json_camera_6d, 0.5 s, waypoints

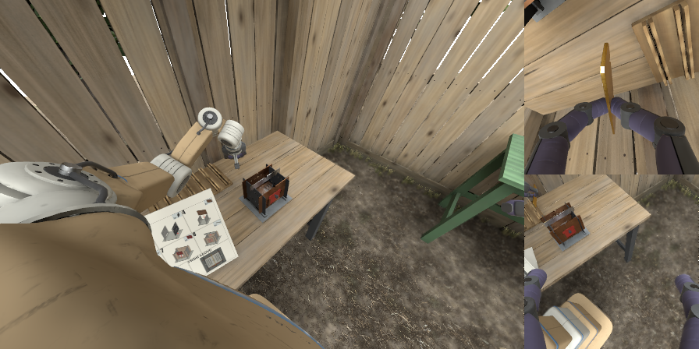R 341 36 183, -9 2 100, 100 2 9, 126, tips 0 -74 146, 0 74 147. L -118 -78 782, -9 21 97, -97 21 -13, 0, tips 0 5 145, 0 -8 146. Base. Head 36 46. Camera 712, 0 -69 -72
{"right": {"position": [0.341, 0.036, 0.183], "rotation": [0.015, -1.000, 0.023, 0.996, 0.017, 0.087], "gripper": 0.126, "thumb": [0.000, -0.074, 0.146], "index": [0.000, 0.074, 0.147]}, "left": {"position": [-0.118, -0.078, 0.782], "rotation": [0.233, 0.954, -0.186, -0.969, 0.211, -0.131], "gripper": 0.000, "thumb": [0.000, 0.005, 0.145], "index": [0.000, -0.008, 0.146]}, "base": [0.000, 0.000, 0.000], "head": [0.627, 0.802]}

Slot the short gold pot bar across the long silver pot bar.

{"right": {"position": [0.342, 0.037, 0.182], "rotation": [0.015, -1.000, 0.021, 0.996, 0.017, 0.088], "gripper": 0.126, "thumb": [0.000, -0.074, 0.146], "index": [0.000, 0.074, 0.147]}, "left": {"position": [-0.015, -0.048, 0.734], "rotation": [0.445, 0.888, -0.117, -0.866, 0.393, -0.308], "gripper": 0.000, "thumb": [0.000, -0.018, 0.131], "index": [0.000, 0.027, 0.122]}, "base": [-0.001, 0.000, 0.000], "head": [0.626, 0.802]}
